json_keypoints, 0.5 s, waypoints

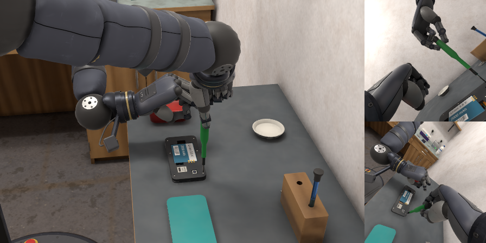R 497 -154 1019, 7 5 -100, -10 99 5, 1, tips 13 38 124, 15 62 125, 7 45 62, -10 43 56, -21 40 52. L 490 -36 961, 83 26 -49, -51 2 -86, 0, tips 21 -44 81, 17 -48 124, 6 -44 74, -10 -40 66, -23 -38 60. Base. Camera 509 -868 1489, -6 83 -56, 100 7 -1
{"right": {"points": [489.2, -160.1, 1138.1, 498.4, -163.8, 1018.1, 496.2, -143.4, 1019.0], "thumb": [13.4, 37.9, 123.9], "index": [15.3, 62.2, 124.9], "middle": [6.7, 44.7, 62.3], "ring": [-9.9, 42.6, 56.3], "little": [-21.1, 40.2, 52.5]}, "left": {"points": [389.9, -66.3, 1020.4, 484.7, -35.4, 952.8, 494.9, -35.7, 970.0], "thumb": [21.1, -44.0, 80.6], "index": [17.2, -47.9, 124.4], "middle": [6.1, -43.7, 74.1], "ring": [-10.2, -40.4, 66.4], "little": [-22.6, -38.3, 60.1]}, "base": [0.0, 0.0, 0.000]}

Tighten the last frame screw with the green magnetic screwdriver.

{"right": {"points": [485.4, -157.9, 1133.9, 491.9, -164.6, 1013.8, 497.8, -145.5, 1014.7], "thumb": [16.6, 55.6, 117.2], "index": [18.3, 42.6, 117.8], "middle": [6.6, 44.3, 63.1], "ring": [-10.5, 42.1, 56.7], "little": [-20.4, 40.2, 52.7]}, "left": {"points": [390.2, -66.8, 1020.2, 484.9, -35.8, 952.6, 495.2, -36.2, 969.8], "thumb": [21.1, -43.9, 80.6], "index": [16.8, -47.8, 125.0], "middle": [5.9, -43.9, 74.8], "ring": [-9.9, -40.3, 66.1], "little": [-22.6, -38.4, 60.0]}, "base": [0.2, -0.1, 0.000]}
